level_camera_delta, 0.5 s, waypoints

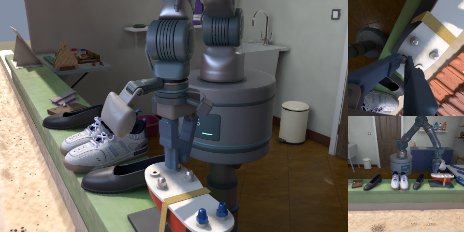R -5 324 647, 0 100 0, -72 0 -70, 12. Base. Camera 470, 0 33 95, 100 1 0

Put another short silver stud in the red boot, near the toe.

R499501504501561500497 B500500500
